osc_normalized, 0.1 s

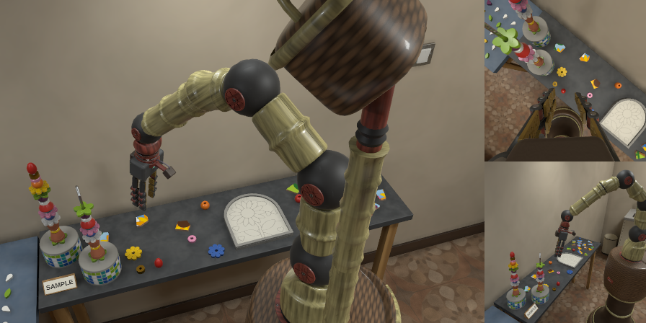R 577 -197 1039, 19 -4 -98, -22 -97 0, 43. Base. Camera -21 705 2047, 24 -73 -64, -95 -30 -1

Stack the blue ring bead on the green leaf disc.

[-0.101, -0.105, -0.039, -0.002, 0.000, -0.047, 0.35, 0.000, 0.000, 0.000]
